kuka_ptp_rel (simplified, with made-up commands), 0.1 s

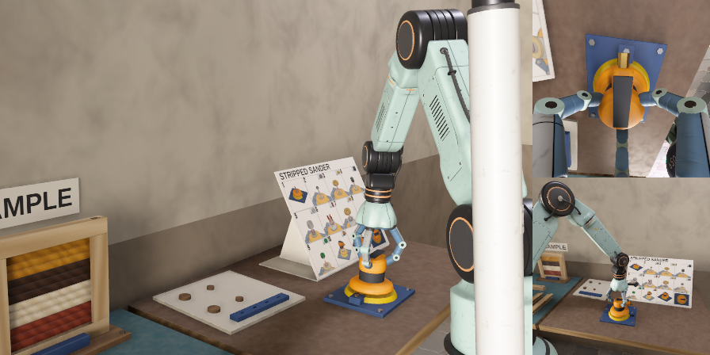R joints 44 26 111 8 39 153, 320 -320 938, 0 0 -100, -92 39 0, 53, tips 0 -35 140, 30 16 138, -29 18 138. Torso joints 288. Base. Camera -204 850 1365, 57 -80 -18, -81 -59 3

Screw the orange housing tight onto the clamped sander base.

PTP_REL {A1 -0.03, A2 0.04, A3 -0.07, A4 0.11, A5 0.09, A6 1.13}
GRIP(38.1)
SET_thumb({thumb_x 0.0, thumb_y 1.5, thumb_z -1.1})
SET_index({index_x -1.1, index_y -0.4, index_z -0.9})
SET_middle({middle_x 0.8, middle_y -1.2, middle_z -0.5})
